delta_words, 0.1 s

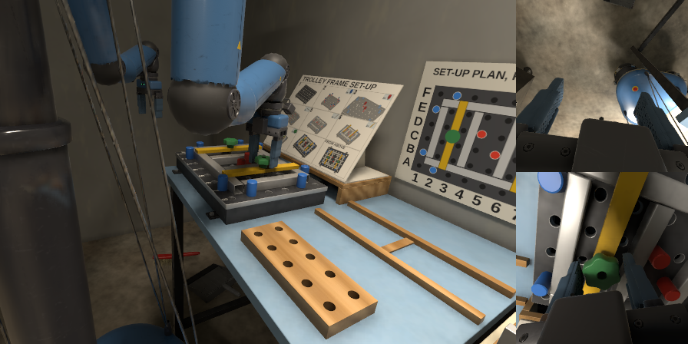R 34 223 704, 0 100 0, -85 0 52, 52. L -409 199 1122, 0 100 0, 82 0 -58, 94. Base. Camera 331, 3 34 94, 100 -9 0

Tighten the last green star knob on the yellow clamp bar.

R right 0 cw 1 B500500500
